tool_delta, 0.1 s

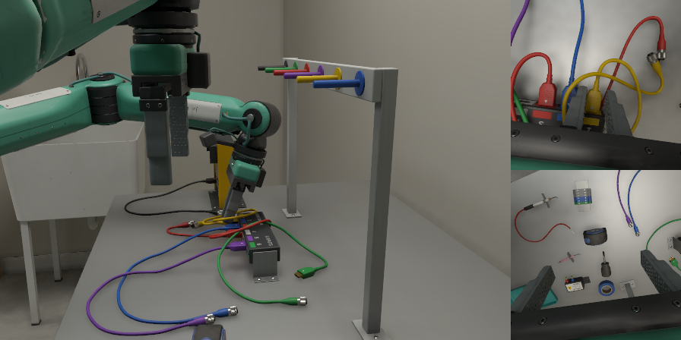R -94 120 486, -1 100 0, -1 0 100, 110. L -61 340 883, -33 94 -7, -15 2 99, 23. Camera 400, 0 27 96, 100 1 0

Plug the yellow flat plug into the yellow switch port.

R504499498500500500500 L516498475500476500499
